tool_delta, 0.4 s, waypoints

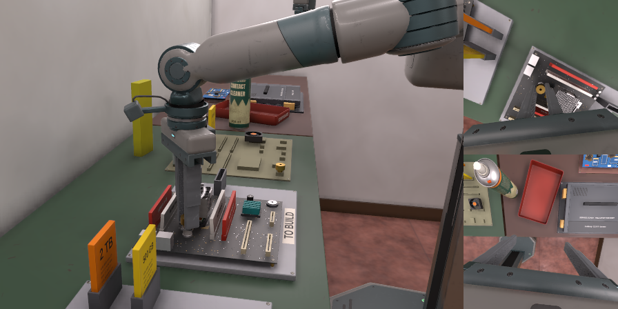R 247 140 1633, 0 100 0, 27 0 96, 128. L -64 357 692, 1 100 0, -45 0 89, 23. Base. Camera 411, 1 33 95, 100 -3 0

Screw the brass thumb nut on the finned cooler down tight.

R500500500500500500500 L500500501500501537477 B500500500
